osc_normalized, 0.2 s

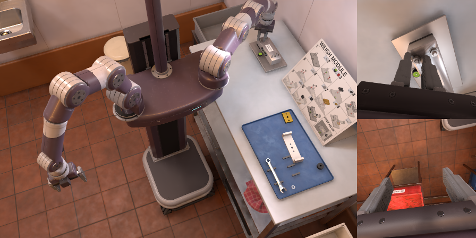R 237 -498 244, 0 0 -100, 0 100 0, 94. L -255 637 86, 0 -1 -100, 61 79 0, 22. Base. Camera 824 -224 1496, -48 15 -87, 37 93 -4

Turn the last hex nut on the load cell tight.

[0.000, 0.000, 0.000, 0.000, 0.000, 0.000, -1.00, 0.000, 0.000, 0.000, 0.000, 0.000, 0.000, 0.43, 0.000, 0.000, 0.000]
